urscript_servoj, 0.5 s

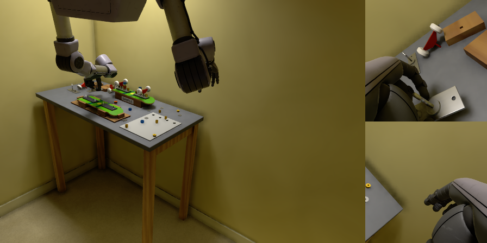R joints -36 30 139 9 -65 24, 306 -329 1006, 0 0 -100, 100 0 0, 96, tips 15 -12 123, 26 105 124, 5 106 125, -16 106 122, -40 102 103. L joints 1 0 75 -38 -73 91, 410 375 823, 0 1 -100, -17 -99 -1, 15, tips 15 -25 109, 23 -65 110, 5 -45 64, -12 -42 56, -28 -40 51. Torso joints 764. Base. Camera -797 -593 1348, 86 27 -43, 34 -94 8
servoj([-0.6219, 0.5181, 2.4290, 0.1653, -1.1293, 0.4272]) # right
rq_move(0) # right
set_thumb([0.015, -0.012, 0.123]) # right
set_index([0.026, 0.105, 0.124]) # right
set_middle([0.005, 0.106, 0.125]) # right
set_ring([-0.016, 0.106, 0.122]) # right
set_little([-0.040, 0.102, 0.103]) # right
servoj([0.0151, 0.0034, 1.3154, -0.6705, -1.2794, 1.5842]) # left
rq_move(214) # left
set_thumb([0.015, -0.025, 0.109]) # left
set_index([0.023, -0.065, 0.110]) # left
set_middle([0.005, -0.045, 0.064]) # left
set_ring([-0.012, -0.042, 0.056]) # left
set_little([-0.028, -0.040, 0.051]) # left
set_torso([0.764])
set_base([0.000, 0.000, 0.0000])

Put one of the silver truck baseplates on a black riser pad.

servoj([-0.6227, 0.5163, 2.4290, 0.1635, -1.1283, 0.4261]) # right
servoj([-0.3147, 0.0176, 1.7094, -0.5200, -0.9558, 0.9713]) # left
rq_move(255) # left
set_thumb([0.016, -0.032, 0.106]) # left
set_index([0.023, -0.059, 0.107]) # left
set_little([-0.027, -0.040, 0.051]) # left
